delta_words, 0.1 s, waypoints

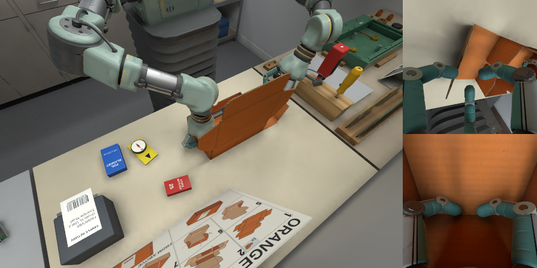R 4 581 345, 1 100 0, 5 0 -100, 30, tips 0 -23 127, 17 11 128, -22 13 130. L 265 504 501, -36 91 -21, -7 -25 -97, 33, tips 0 23 131, 24 -15 132, -19 -11 131. Base. Camera 578, 1 84 55, 100 -1 0

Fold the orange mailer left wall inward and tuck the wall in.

R left 1 down 14 away 1 cw 1 open 9t500495505i507503505m498501502 L left 19 down 14 near 15 tipaway 1 ccw 4 tipleft 1 open 9t500506501i501501502m493496502 B500499500
